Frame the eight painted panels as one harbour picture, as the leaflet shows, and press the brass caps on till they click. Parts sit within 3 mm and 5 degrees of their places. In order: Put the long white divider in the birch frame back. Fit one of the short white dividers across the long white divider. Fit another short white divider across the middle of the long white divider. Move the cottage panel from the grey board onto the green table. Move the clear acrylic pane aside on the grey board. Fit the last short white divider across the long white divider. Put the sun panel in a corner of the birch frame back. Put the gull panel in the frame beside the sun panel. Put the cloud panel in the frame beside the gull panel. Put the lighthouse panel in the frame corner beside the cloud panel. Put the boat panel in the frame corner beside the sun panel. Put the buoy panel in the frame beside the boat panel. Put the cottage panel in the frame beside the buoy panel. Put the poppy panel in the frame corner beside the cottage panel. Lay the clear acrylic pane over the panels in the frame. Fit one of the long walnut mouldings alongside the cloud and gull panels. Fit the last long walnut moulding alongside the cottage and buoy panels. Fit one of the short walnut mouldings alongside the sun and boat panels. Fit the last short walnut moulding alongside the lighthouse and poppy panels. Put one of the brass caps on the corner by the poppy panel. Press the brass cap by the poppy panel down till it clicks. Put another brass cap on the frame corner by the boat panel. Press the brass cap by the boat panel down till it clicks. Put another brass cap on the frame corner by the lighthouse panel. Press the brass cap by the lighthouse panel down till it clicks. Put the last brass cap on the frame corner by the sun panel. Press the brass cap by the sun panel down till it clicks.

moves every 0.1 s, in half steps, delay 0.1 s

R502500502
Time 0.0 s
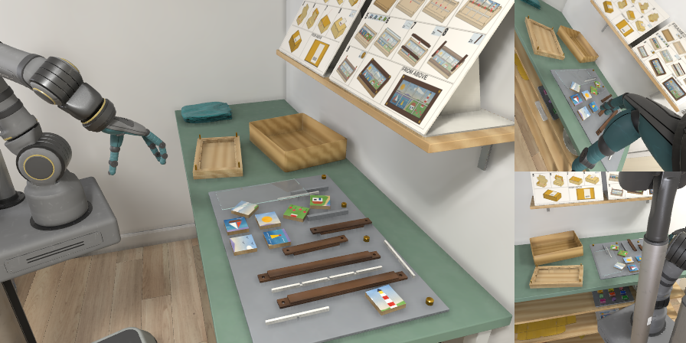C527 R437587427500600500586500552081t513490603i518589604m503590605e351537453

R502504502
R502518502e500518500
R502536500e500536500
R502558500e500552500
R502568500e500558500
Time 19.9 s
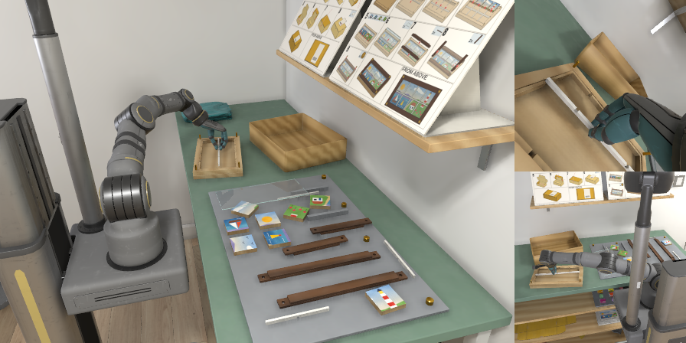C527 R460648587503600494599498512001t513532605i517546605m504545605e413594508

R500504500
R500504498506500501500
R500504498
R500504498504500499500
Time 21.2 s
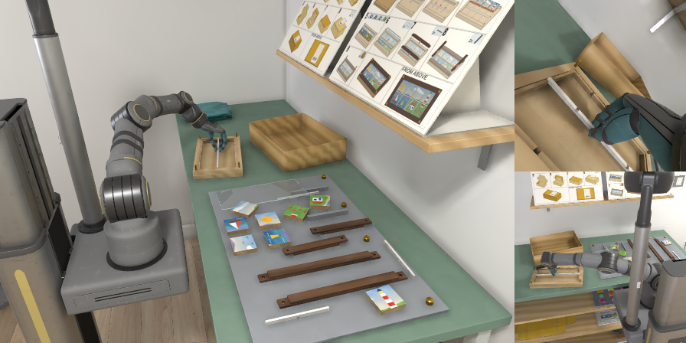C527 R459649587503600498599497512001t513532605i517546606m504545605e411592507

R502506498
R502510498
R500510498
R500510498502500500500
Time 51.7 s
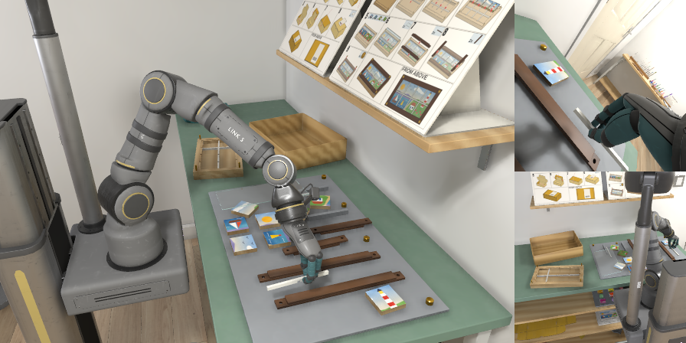C527 R522639404500600499540499408001t513531604i517545606m503545605e448561461

R514500688500430502500
R515502692502430502500
R515502694502430502500
R515500694502430500500t499507498
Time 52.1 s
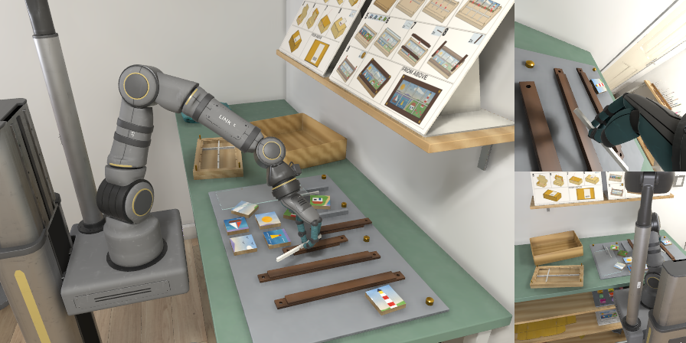C527 R524639431500600499569499428001t513531604i517545606m503545605e436557462

R513500693500428500500
R511500693500428500500
R507500692502428502500
R497500693502426502500
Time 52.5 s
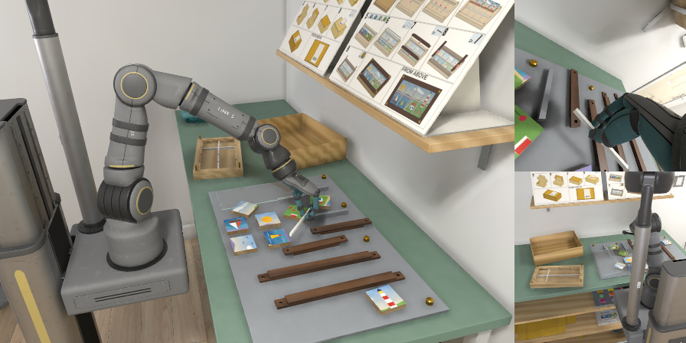C527 R527639460500600499591499458001t512531604i517545605m503545606e433556462

R486500691502424502500
R474500691502424500500
R461500687502422500500
R447500684502420500500
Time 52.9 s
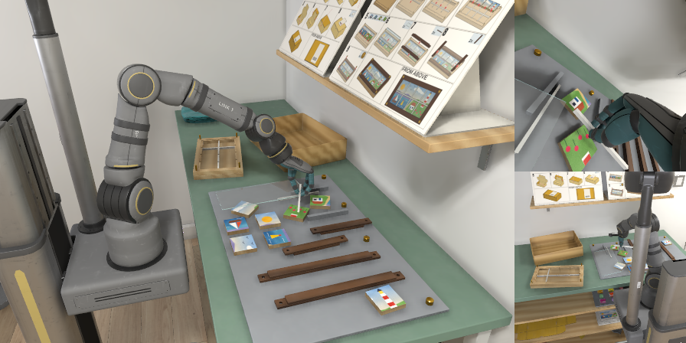C527 R525639489500600499600500495001t512531604i517545605m503545606e433556464

R433500678500416500500
R418498673500414498500
R405498667500412498500
R394498659499412496500
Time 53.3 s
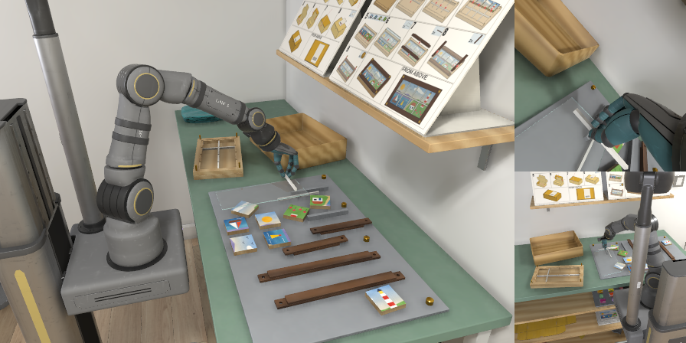C527 R516639516501600498593500537001t512531604i517545605m503545606e433557466

R382498650499412496500t501507498
R372500642499414496500
R365500637500416498500
R360498632500416498500
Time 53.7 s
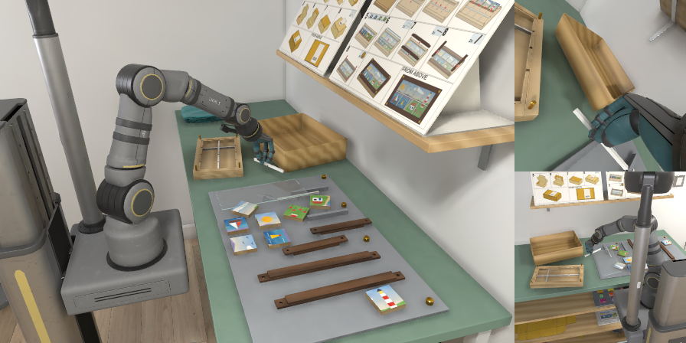C527 R499639539504600498568499573001t512531604i517545605m503545606e434557467

R356498629498416498500
R356498627498418498500
R356498627498418498500
R359500622500420498500
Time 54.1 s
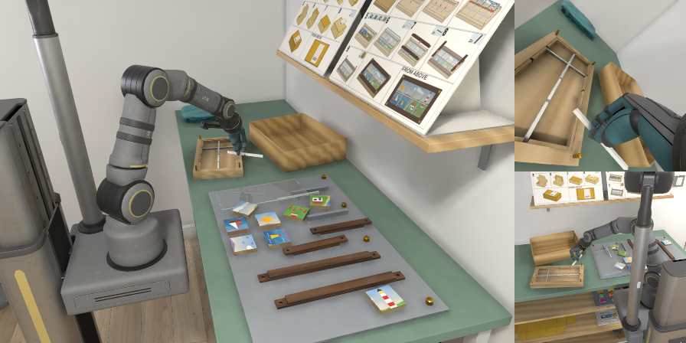C527 R478639558506600498531500595001t512531604i517545605m503545606e435559470

R368502616500424498500
R392518594500438500500
R421534569500456500500
R452544541500474500500
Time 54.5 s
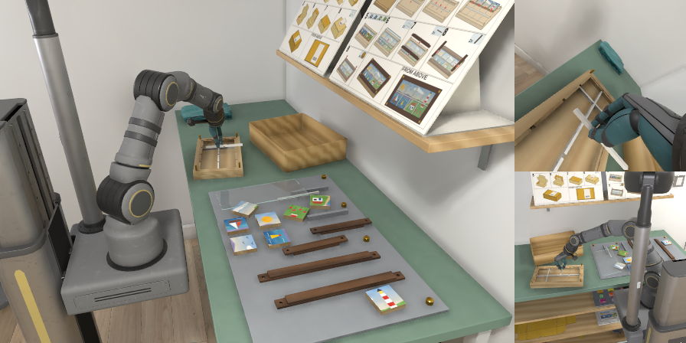C527 R459640575507600500494501600001t512531604i517545605m503545606e439564478

R475544519
R491532508
hold
hold
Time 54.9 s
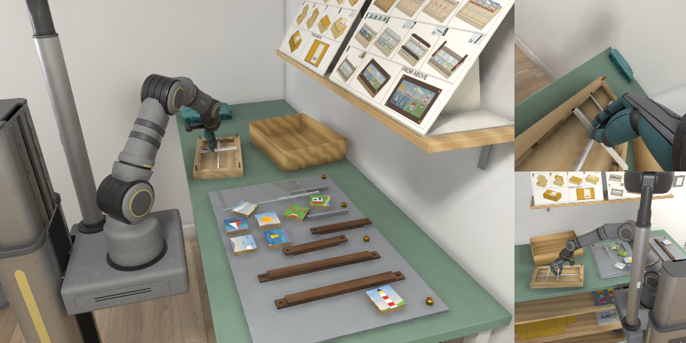C527 R455646579508600500486501599001t512531604i517545605m503545606e441568483

R502502498
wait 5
R502498498
hold
hold
R500498498504500499500
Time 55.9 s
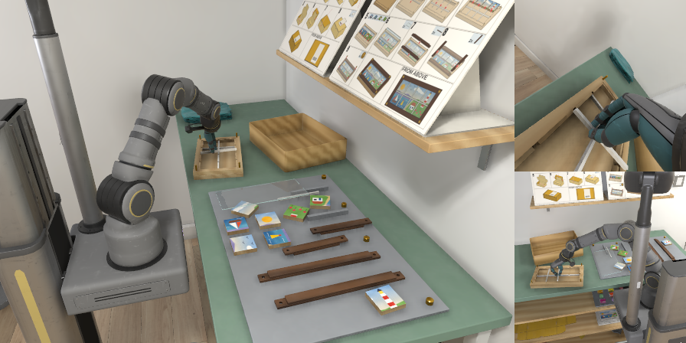C527 R455647579508600500486501599001t512531604i517545605m503545606e441568484

R500498498506502497500
R500500500508502497500
hold
R500502502502500498500
